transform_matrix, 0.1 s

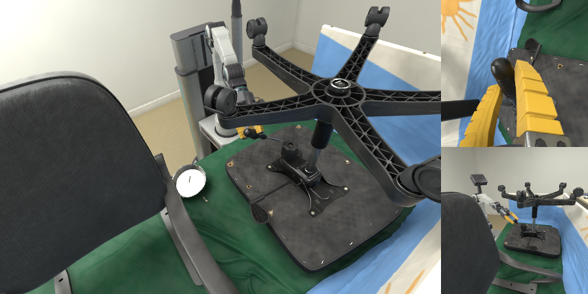R 447 -148 1029, 82 -32 -47, -57 -49 -66, 39. Camera 837 -494 1549, -59 33 -74, 56 82 -9
matrix: 0.020 -0.568 0.823 0.447 -0.813 -0.488 -0.317 -0.148 0.581 -0.663 -0.472 1.029; gripper: 0.039

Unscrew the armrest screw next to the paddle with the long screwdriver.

matrix: 0.055 -0.518 0.853 0.453 -0.718 -0.615 -0.327 -0.150 0.694 -0.595 -0.406 1.035; gripper: 0.029
